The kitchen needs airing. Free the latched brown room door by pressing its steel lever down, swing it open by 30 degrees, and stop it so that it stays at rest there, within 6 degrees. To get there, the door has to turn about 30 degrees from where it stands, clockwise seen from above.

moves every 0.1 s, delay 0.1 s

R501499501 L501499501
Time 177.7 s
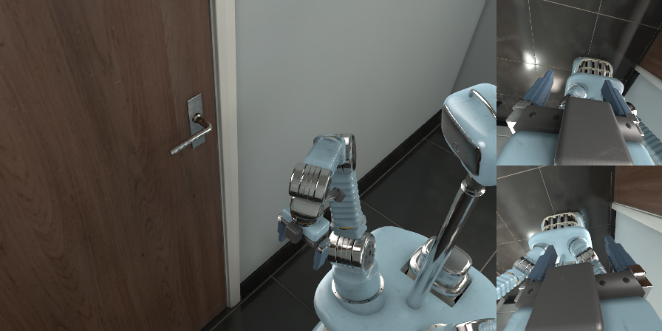C546 R536733406500600500430500571094e562716469 L589734316500600500430500571094e646716353

R501496501 L501496501
R501490500e500492499 L501490500e499492500
R500483500e500483500 L500483500e500483500
R500476500e500477500 L500476500e499477500
R501471501e498477497 L501470501e496477501
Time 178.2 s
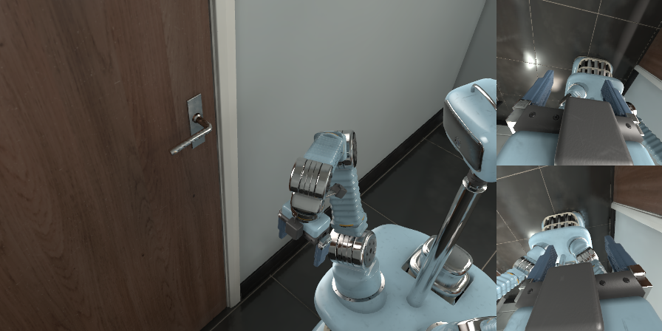C546 R536729406500600500430500571094e562713469 L589729316500600500430500571094e646713353

R501471501e498477497 L501471501e496477501
R501474500e499477499 L500474501e499477501
R500476500e500477499 L500476500e500477499
R501476500e500477500 L501476500e500477500
R501475501e500477500 L501475500e500477500
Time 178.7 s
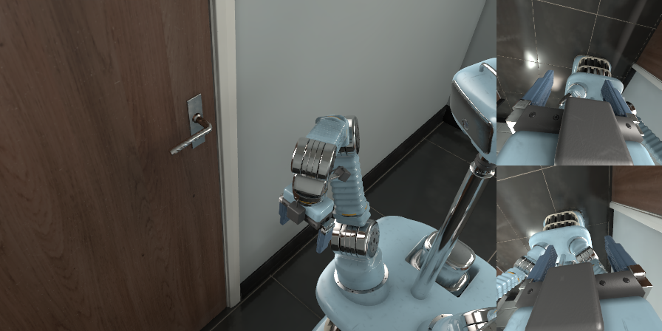C546 R536716406500600500430500571094e562700468 L589716316500600500430500571094e645701353

R501477501e501477501 L501477501e502477498
R500482501e502477503 L501482501e505478498
R501490500e502486502 L501490500e504486499
Re500495501
hold
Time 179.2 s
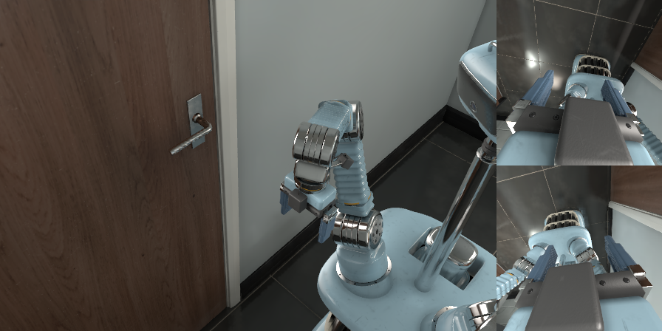C546 R536708406500600500430500571094e562690469 L589708316500600500430500571094e647690353

hold
hold
R495502507502499503500
R488506513505498506500
R481510520509497510500
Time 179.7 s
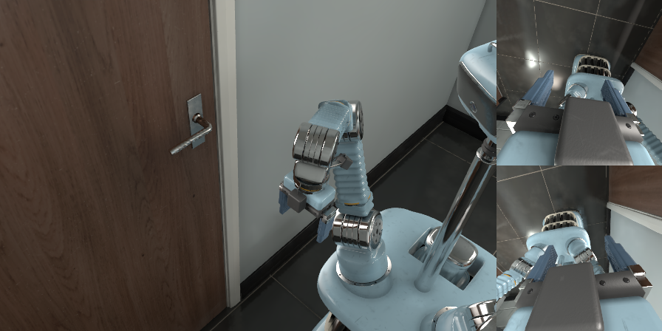C546 R535709408498600502429497571094e562690470 L589708315500600500430500571094e646690353

R476512524511496514500
R473511526513495515500
R472508526513495515500
R472506525513496515500
R473503524513496516500
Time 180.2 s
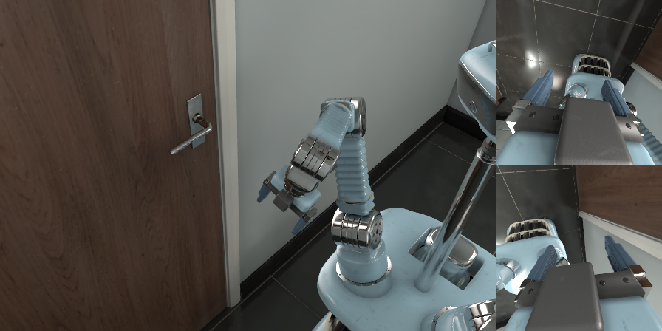C546 R522714419474594520428467562094e565690474 L589708316500600500430500571094e646690353

R474501522513495516500
R474498521513495516500
R475496520512495515500
R476494518512495515500
R477492516513496515500
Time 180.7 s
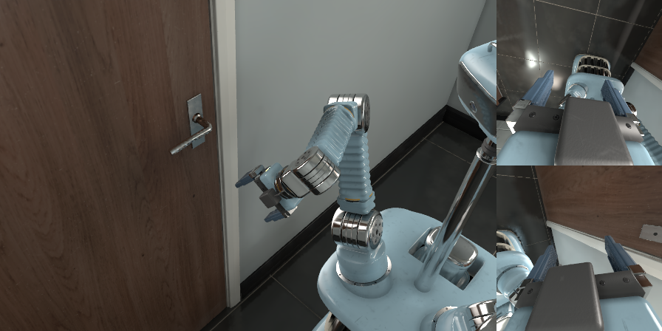C546 R508715430448578536437437545094e568691479 L589708316500600500430500571094e646690353

R479490515513496515500
R480488513513495515500
R482486512512495516462
R483485509512495516500
R485484508513495515500
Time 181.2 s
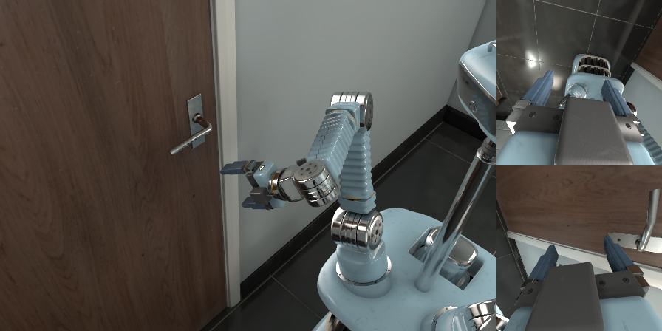C546 R497710436428552546454414524083e570692482 L589708316500600500430500571094e646690353

R487483506513496515500
R488482504513496515500
R490481502512495515500
R491481500513495515500
R491479500513495515500
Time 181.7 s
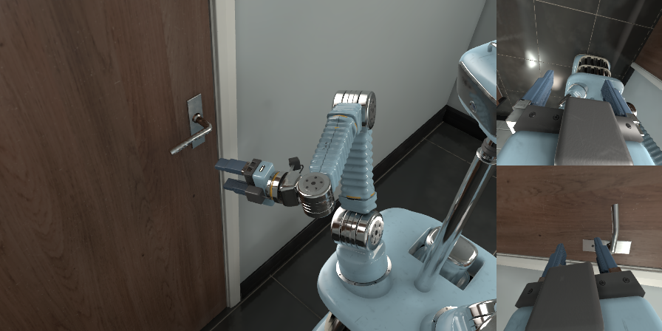C546 R490702438414520547477403501056e572692484 L589708316500600500430500571094e646690353

R488478500512495515500
R483476502512495516500
R479477503512496515500
R475479505510496512500
R473482507508497509500
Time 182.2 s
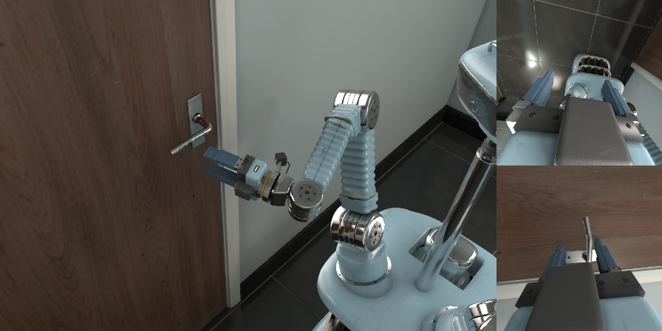C546 R482691439410488541504402479056e574692484 L589708316500600500430500571094e646690353

R471485511
R470489513
R473491513500499501500
R476493512
R481494510
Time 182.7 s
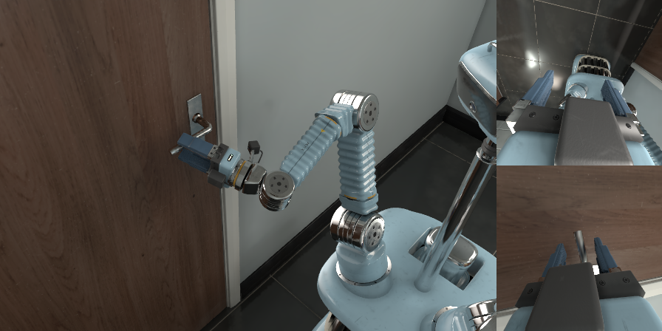C546 R467685444410480538511404474056e572692483 L589708316500600500430500571094e646690353

R487496507
R494497504
hold
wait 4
R502497500
hold
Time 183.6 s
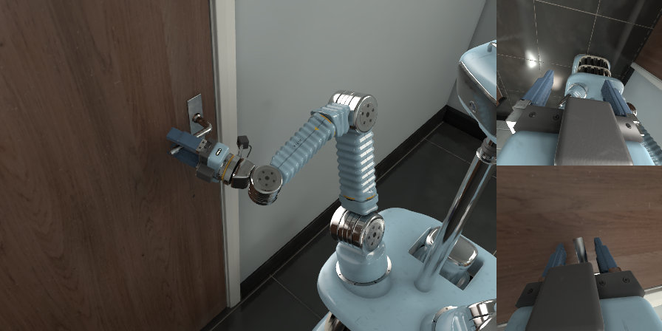C546 R462684446410480538511404474056e570692481 L589708316500600500430500571094e646690353

L501499501
R501498501
hold
hold
R501497500500501500460
R502496500500501500460
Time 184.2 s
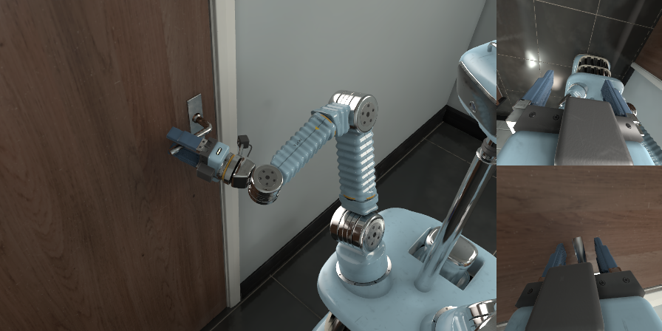C546 R462684446410480538511404474056e571692482 L589708316500600500430500571094e647690353

R502496499500500500460
R501498500500500500468
R501502500503500497500
R501507500507500493500
R501513501510499489500
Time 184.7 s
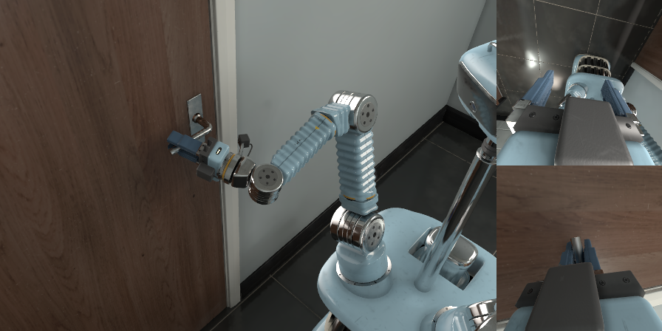C546 R462683446410481539508404472020e570692481 L589708316500600500430500571094e647690353

R502518502513500487500
R503520503514500485500
R504521504515500485500
R505520505515500485500
R506520507515500485500
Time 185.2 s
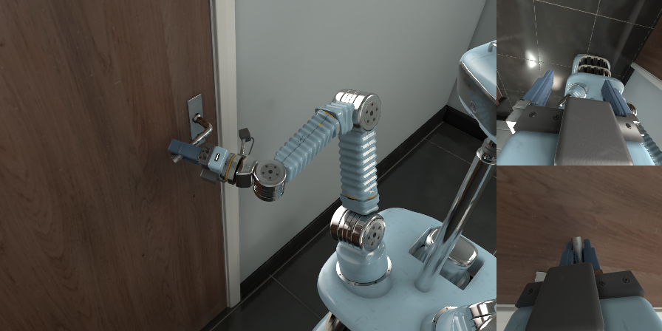C546 R463690446407493535489413452020e573692483 L589708316500600500430500571094e647690353

R507518507514500486500
R508516507512501487500
R510512503509502490500
R514509497505503494500
R519506488502505497500
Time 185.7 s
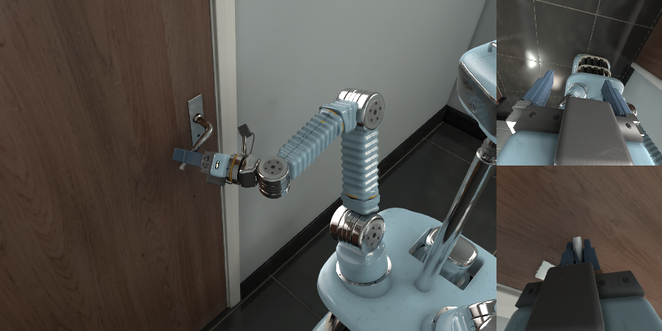C546 R465697448407505535471430435020e575692485 L589708316500600500430500571094e647690353

R524504479501506498500
R530503469501508499500
R534503461500509500500
R534500454498510503500
R531497454496510506500
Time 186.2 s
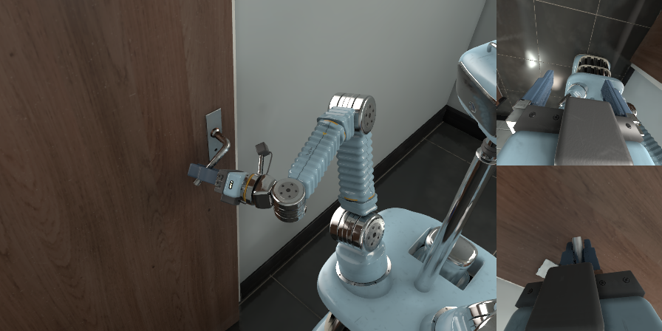C546 R476698435411507546462432438020e568690477 L589708316500600500430500571094e647690353

R523497463496508506500
R516497474496505506500
R511497481496504506500
R509497482497504506500
R510498480497504506500e494500474
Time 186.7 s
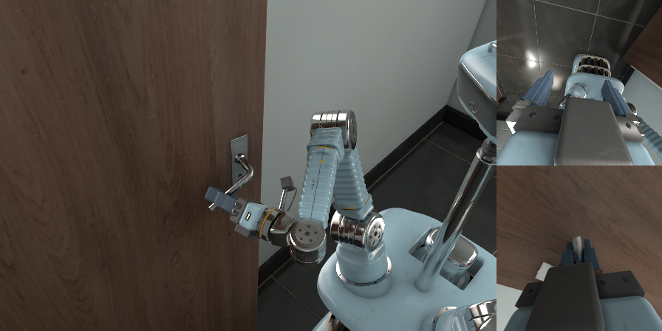C546 R486695417418503557462424447020e556690461 L589708316500600500430500571094e647690353

R510498479497504506500e504498471
R510497479497503506500e511497470
R509497479498503506500e512498470
R509497479498503507500e511499470
R509497479498504506500e511500469
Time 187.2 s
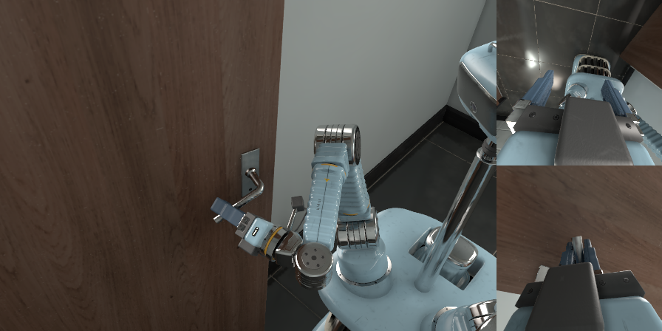C546 R490693407422498562465418454020e557690447 L589708316500600500430500571094e646690353

R511495470497506509500e515503456
R514492458496508512500e521509438
R515489450495508515500e522516428
R514488450496508516500e519522431
R510488460496507517500e512525442
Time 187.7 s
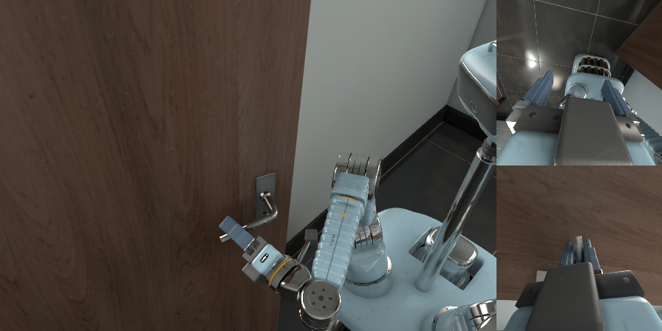C546 R496689390430491571475410464020e566693423 L589708316500600500430500571094e646691353

R507488470496505517500e507525453
R504490479497503514500e503522466
R503493485498502511500e501517475
R501496492499501507500
hold
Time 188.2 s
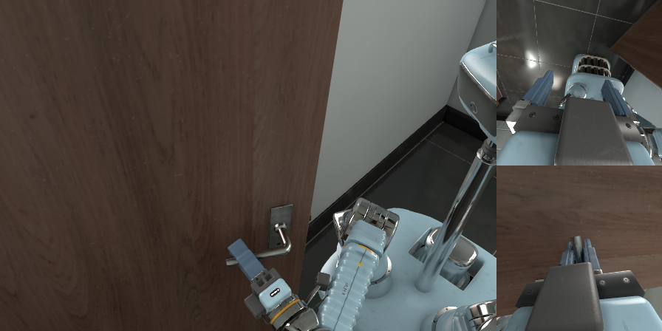C546 R500684375440482578492404472020e569704401 L589708316500600500430500571094e647690353

hold
R499497502500500504526
hold
hold
hold
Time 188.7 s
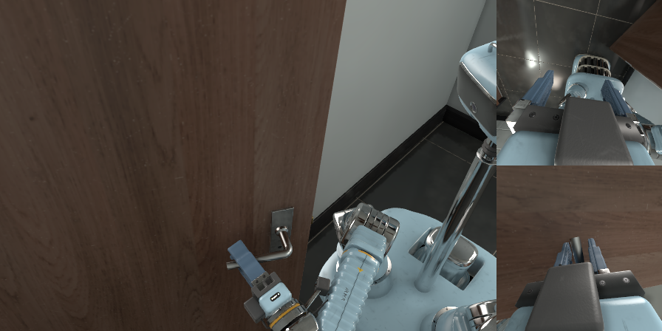C546 R500683374441480578495404472041e569705399 L589708316500600500430500571094e647690353

R501499501499500501540
R504500497499500500540
R508502491500500500534
R514504482e509514481
R519505475e513522474
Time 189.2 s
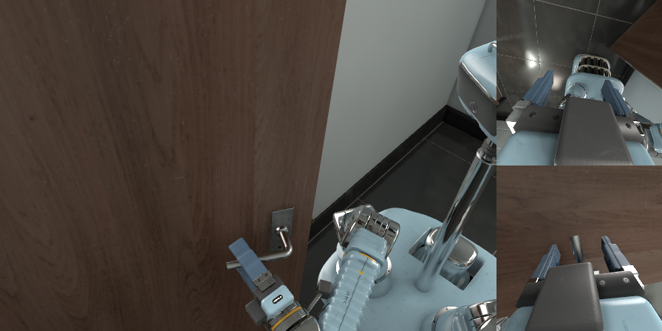C546 R501684372442480579496404472087e570706398 L589708316500600500430500571094e647690353

R523506471e513528470
R523507471e509532470
R520506475e505531473
R515504481e500527479
R508502490e498518487
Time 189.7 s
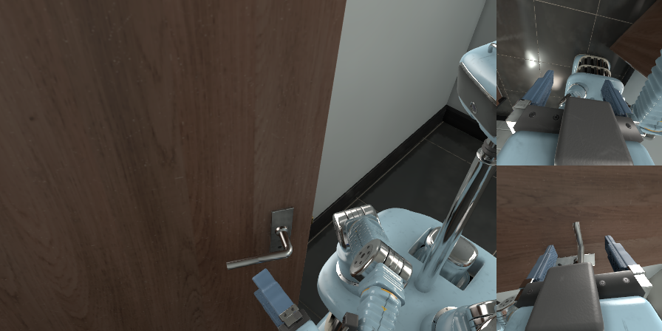C546 R511687358442480579496404472094e575719384 L589708315500600500430500571094e647690353

R503500497
hold
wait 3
R500499502
R499499503
hold
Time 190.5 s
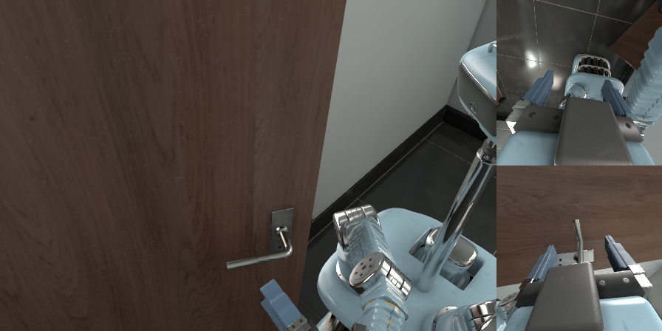C546 R514688355442479579496404472094e575723381 L589708315500600500430500571094e647690353

hold
hold
R500499502
hold
hold
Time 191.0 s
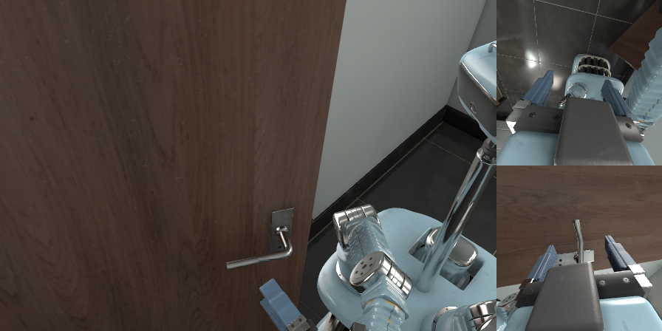C546 R513688356442479579496404472094e575723381 L589708315500600500430500571094e647690353

hold
hold
hold
hold
hold
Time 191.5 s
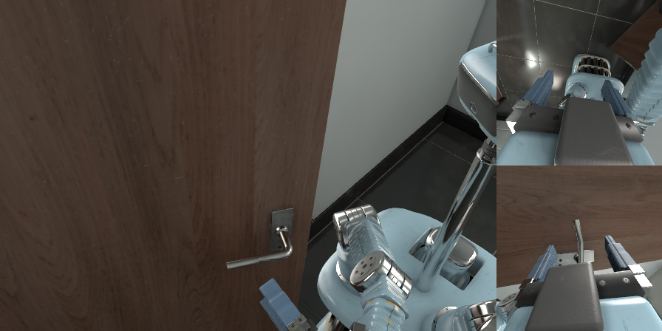C546 R513688356442479579496404472094e575723381 L589708315500600500430500571094e647690353

done
